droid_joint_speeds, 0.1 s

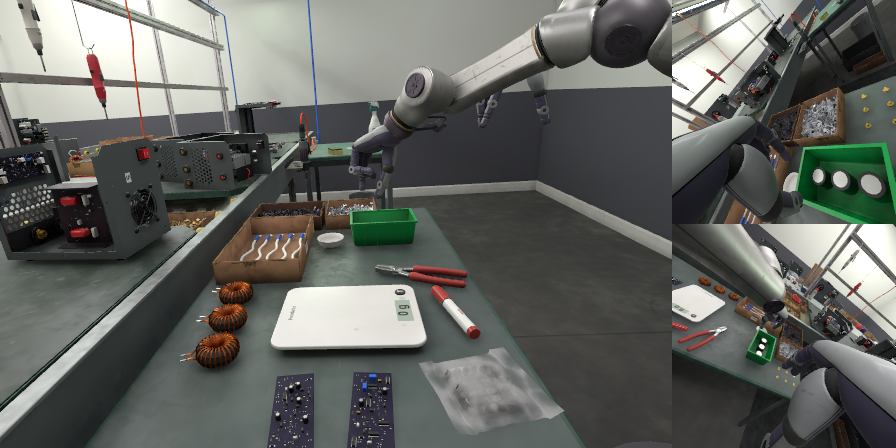R joints -34 28 109 -59 28 59, 533 0 265, 0 0 -100, 95 31 0, 106, tips 16 -12 136, 28 115 137, 5 116 138, -18 116 134. L joints -7 62 55 -38 24 6, 795 197 137, 17 14 -97, -94 32 -12, 21, tips 17 -21 137, 25 -81 138, 5 -37 98, -11 -30 88. Camera 394 938 339, 53 -79 -32, -84 -54 -6

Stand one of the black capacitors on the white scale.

[0.00, 0.00, 0.00, 0.00, 0.00, -0.01, 0.00, 0.000, 0.000, 0.000, 0.000, 0.000, 0.000, 0.000, 0.000, 0.000, 0.000, 0.000, 0.000, 0.01, 0.54, -0.89, 0.58, 0.23, -0.68, 0.80, 0.000, 0.000, 0.000, 0.000, 0.000, 0.000, 0.000, 0.000, 0.000, 0.000, 0.000, 0.000]
